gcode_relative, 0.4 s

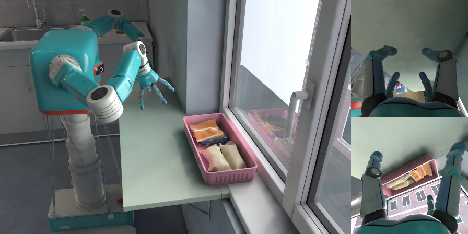R 392 -294 222, 37 1 -93, 89 29 36, 126, tips 0 -73 123, 92 0 112, 0 73 123, -96 0 108. L 371 246 89, -1 -35 -94, 85 49 -19, 69, tips 0 41 123, 42 0 123, 0 -41 123, -41 0 123. Base. Camera 305 -1492 768, 12 88 -47, 99 -14 -1

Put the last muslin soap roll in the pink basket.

M2
